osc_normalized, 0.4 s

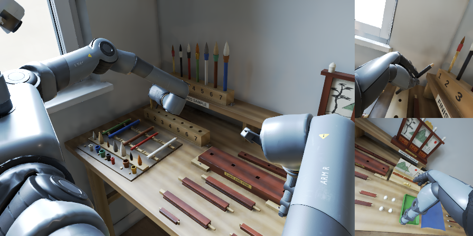R 538 -280 262, 0 0 -100, 100 0 0, 96, tips 17 -13 122, 29 106 123, 6 107 125, -18 107 121. L 639 568 162, 56 70 -45, 61 -71 -35, 5, tips 17 -36 124, 25 -58 124, 6 -58 124, -13 -42 57. Base. Camera 113 -542 711, 41 77 -49, 87 -49 -5

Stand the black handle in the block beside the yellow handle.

[0.000, 0.000, 0.000, 0.000, 0.000, 0.000, -1.00, 0.000, 0.000, 0.000, 0.000, 0.000, 0.000, 0.000, 0.000, 0.000, 0.000, 0.000, 0.000, 0.090, 0.020, -0.044, 0.023, -0.022, 0.007, 1.00, 0.000, 0.000, 0.000, 0.000, 0.000, 0.000, 0.000, 0.000, 0.000, 0.000, 0.000, 0.000, 0.000, 0.000, 0.000]
